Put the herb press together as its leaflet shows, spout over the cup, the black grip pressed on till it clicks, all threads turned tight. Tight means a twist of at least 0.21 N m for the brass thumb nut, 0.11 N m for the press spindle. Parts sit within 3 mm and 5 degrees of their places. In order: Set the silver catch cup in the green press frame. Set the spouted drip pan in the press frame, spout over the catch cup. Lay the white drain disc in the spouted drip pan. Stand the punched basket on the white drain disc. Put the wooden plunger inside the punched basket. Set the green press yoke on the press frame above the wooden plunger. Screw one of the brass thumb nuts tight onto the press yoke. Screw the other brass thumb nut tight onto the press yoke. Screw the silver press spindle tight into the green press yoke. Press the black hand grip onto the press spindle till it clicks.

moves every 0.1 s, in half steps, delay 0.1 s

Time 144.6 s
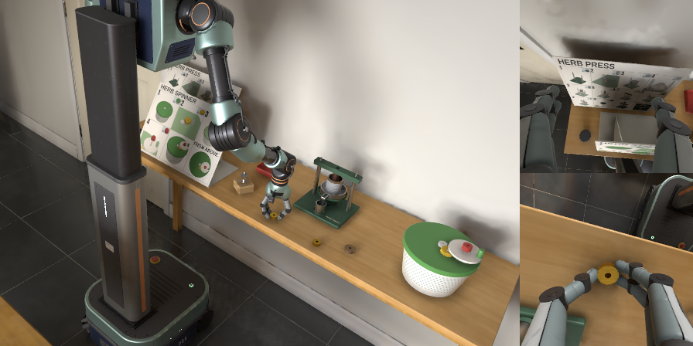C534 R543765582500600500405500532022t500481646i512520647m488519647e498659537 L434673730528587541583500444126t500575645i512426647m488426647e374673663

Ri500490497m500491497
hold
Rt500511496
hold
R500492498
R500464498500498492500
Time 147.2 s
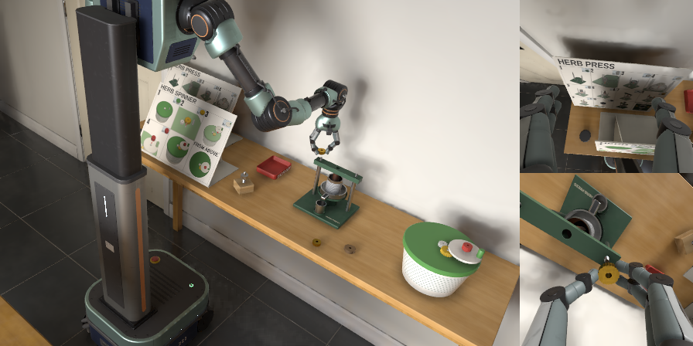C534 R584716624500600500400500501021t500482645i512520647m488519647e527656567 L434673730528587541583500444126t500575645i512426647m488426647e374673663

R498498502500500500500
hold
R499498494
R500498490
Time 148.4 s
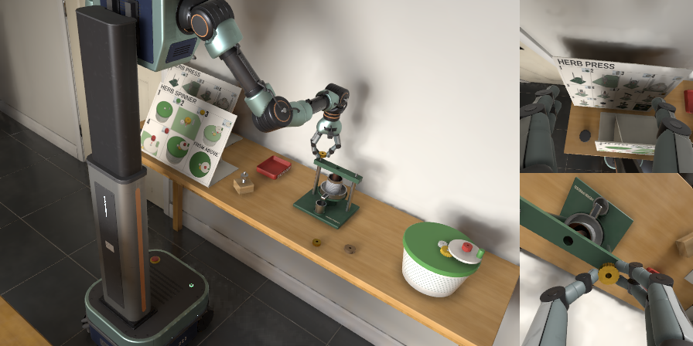C534 R585718621499600500400499501020t500482645i512520647m488519646e528656566 L435673730528587541583500444126t500575645i512426647m488426647e374673663

hold
hold
hold
hold
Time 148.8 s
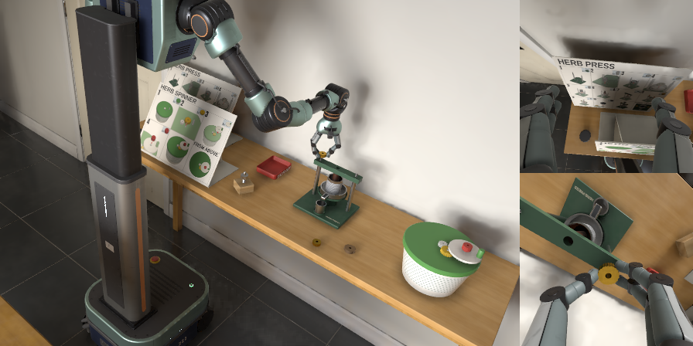C534 R585718621499600500400499501020t500482645i512520647m488519646e528656566 L435674730528587541583500444126t500575645i512426647m488426647e374673663

hold
hold
R498500498
R498502498
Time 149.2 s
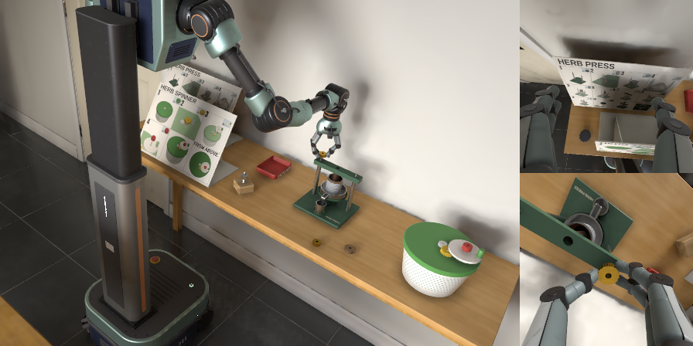C534 R584718621499600500400499501020t500482645i512520647m488519646e528656566 L434673730528587541583500444126t500575645i512426647m488426647e374673663

R498504498
hold
hold
hold
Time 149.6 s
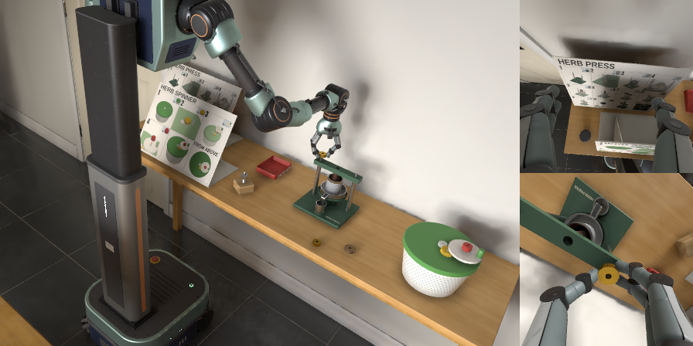C534 R585718621499600500400499501020t500482645i512520647m488519646e528656566 L434673730528587541583500444126t500575645i512426647m488426647e374673663

R498500498
hold
R500500498
R499498496
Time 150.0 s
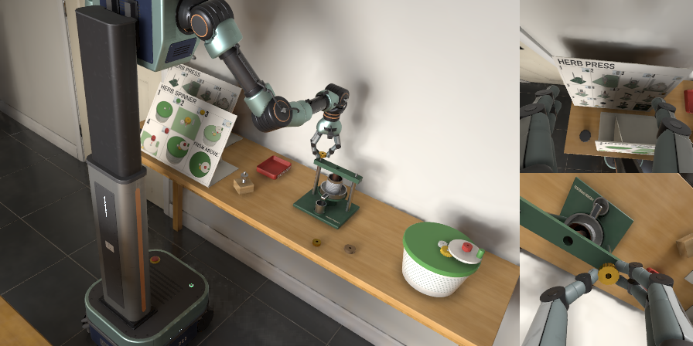C534 R585718621499600500400499501020t500482645i512520647m488519646e528656566 L434674730528587541583500444126t500575645i512426647m488426647e374673663

R497496496
R495498497
R496496501
hold
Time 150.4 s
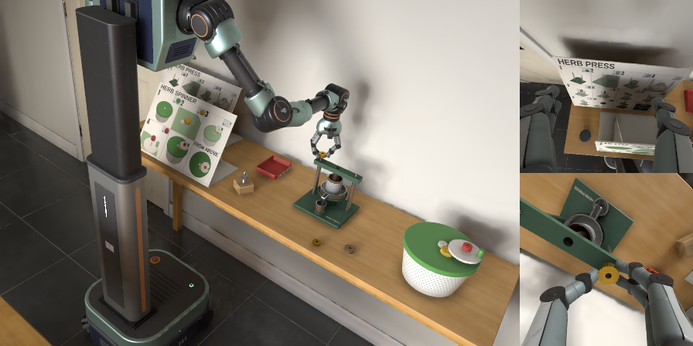C534 R584718621499600500400499501020t500482645i512520647m488519646e528656566 L434674730528587541583500444126t500575645i512426647m488426647e374673663

R496496503
R496500501
R498502500
R498504498
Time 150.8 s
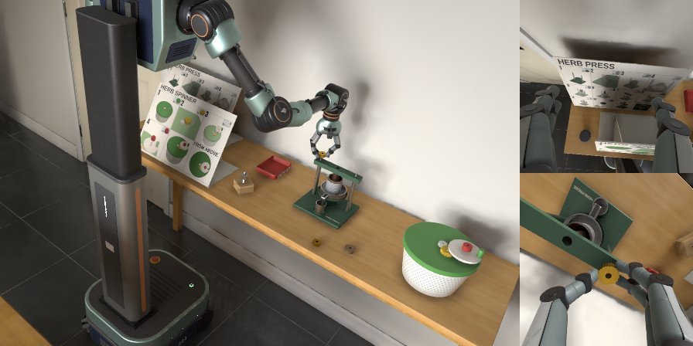C534 R584718621499600500400499501020t500482645i512520647m488519646e527656566 L435673730528587541583500444126t500575645i512426647m488426647e374673663

R498504498
R500504500
R500504500
hold
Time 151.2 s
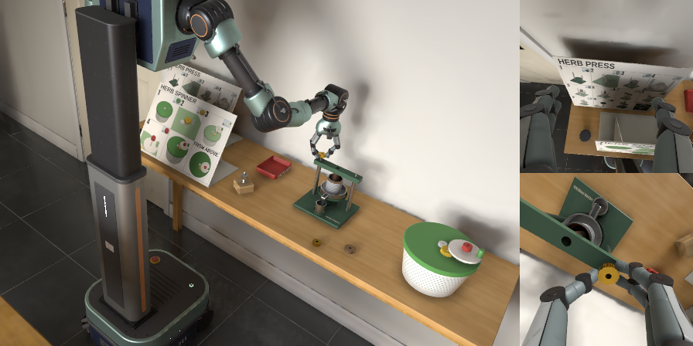C534 R584719621499600500400499501020t500482645i512520647m488519646e527656566 L434673730528587541583500444126t500575645i512426647m488426647e374673663

hold
R500504498
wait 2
R498502498498500500500
hold
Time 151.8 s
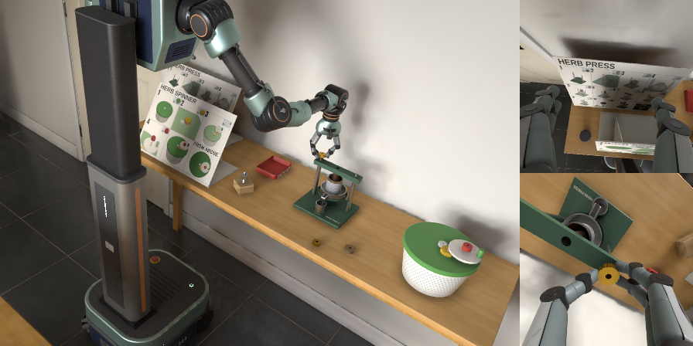C534 R584719621499600500400499501020t500482645i512520647m488519646e527656566 L434673730528587541583500444126t500575645i512426647m488426647e374673663

hold
R500498500t500510496i500489496
R498494500
R498496500
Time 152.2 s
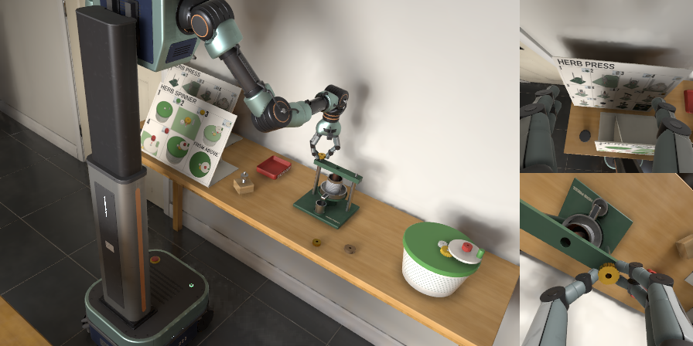C534 R584720621499600499400499501020t500482645i512520647m488519646e527656567 L435673730528587541583500444126t500575645i512426647m488426647e374673663

R498500500
R498502500500500502500
R498502500
R498504500
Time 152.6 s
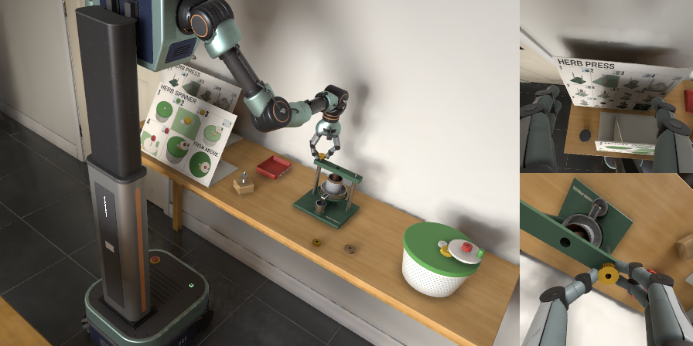C534 R584720621498600499400498501021t500482645i512520646m488519646e527656567 L434673730528587541583500444126t500575645i512426647m488426647e374673663

hold
R498500500
R498502500
hold
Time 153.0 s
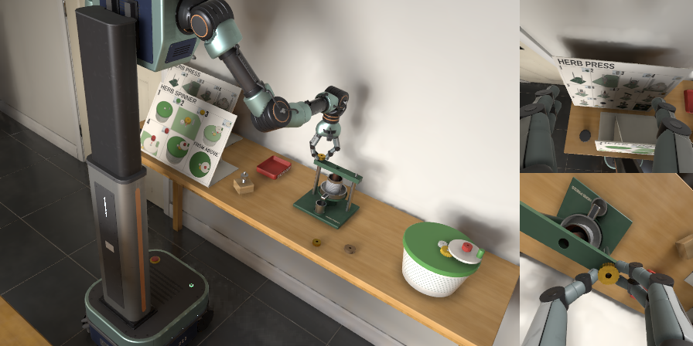C534 R584721621498600499400498501020t500482645i512520647m488519646e527656567 L434673730528587541583500444126t500575645i512426647m488426647e374673663

R498504498
hold
R498506498
hold
R496504499
hold
R500498500500500500500
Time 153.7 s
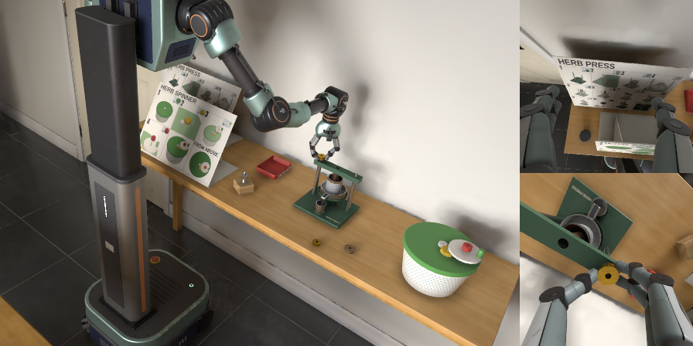C534 R584721621498600499400498501020t500482645i512520646m488518646e527656567 L434673730528587541583500444126t500575645i512426647m488426647e374673663

hold
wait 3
R500500500500508500500
R500500498500548500500t500519493i500483494m500485495
R500500498500592500500t500530485i500474489m500476490
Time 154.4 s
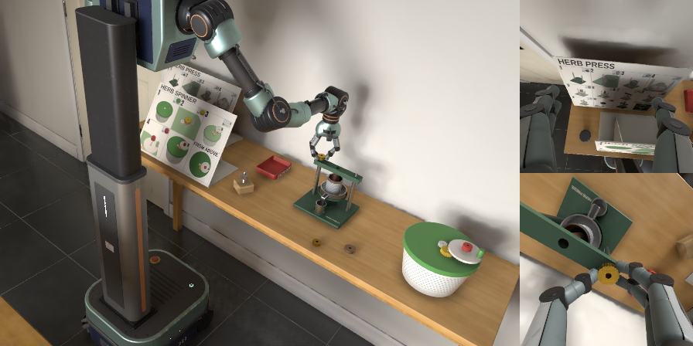C534 R584721621498600499400498503020t500482645i512520646m488519646e527656567 L434673730528587541583500444126t500575645i512426647m488426647e374673663

R498500500500616500500t500535481i500470486m500472487
R498500500500620500500
R498500502500620500500t500534480
R498500502500616500500
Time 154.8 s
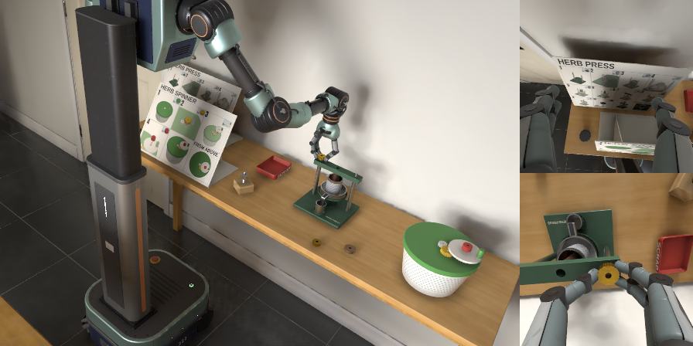C534 R584721620498600500429498570018t500483645i512519646m488518646e527656566 L435673730528587541583500444126t500575645i512426647m488426647e374673663

R499498504500616500500
R499498504502614500500
R501500504502616500500
R501500506502616500500
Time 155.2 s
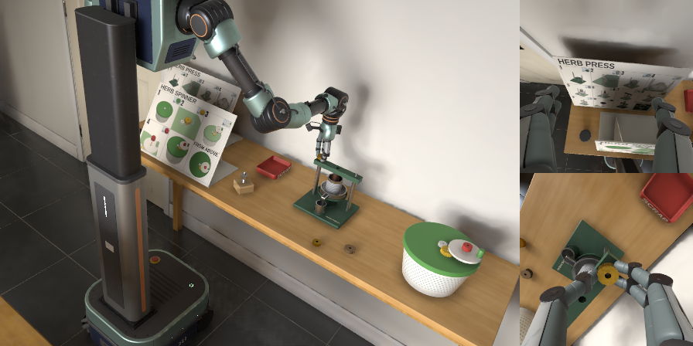C534 R584721620499600501504499600018t500482645i512519646m488517646e527656565 L434673730528587541583500444126t500575645i512426647m488426647e374673663

R501498506500618500500
R503500505500614498500
R503500505502614498500
R505498505502614498500
